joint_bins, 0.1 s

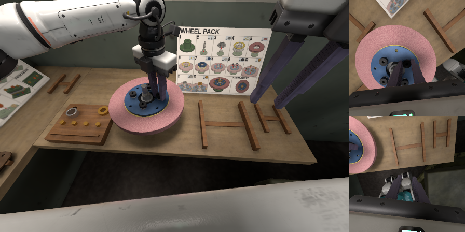R joints 148 52 -111 122 -47 95 90, 300 -211 303, 0 0 -100, -42 -91 0, 35. L joints 99 12 -92 78 -81 91 -155, 492 18 147, 0 0 -100, -66 -75 0, 26. Torso joints 385. Base. Head -5 54. Camera 143 -7 484, 58 -6 -81, -9 -100 0

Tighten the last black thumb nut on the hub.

128 128 128 128 128 128 128 70 128 128 128 128 128 128 128 83 128 128 128 128 128 128
